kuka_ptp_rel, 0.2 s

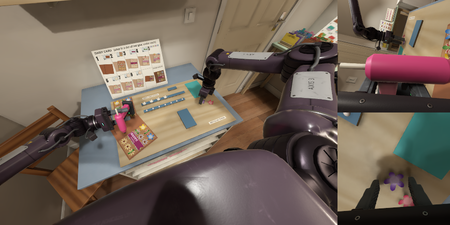R joints 103 61 -125 83 -67 9 78, 496 -429 34, 0 -1 -100, 56 -83 1, 52. L joints 61 57 -90 97 -8 46 -24, 484 43 144, 1 -99 -11, -18 11 -98, 48. Torso joints 700. Base. Head -23 55. Camera 123 -29 600, 53 -22 -82, -38 -92 0

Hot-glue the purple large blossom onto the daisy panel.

R: PTP_REL {A1 -1.11, A2 -0.30, A3 -0.01, A4 -0.52, A5 1.02, A6 -0.15, A7 -0.02}
L: GRIP(47.0)
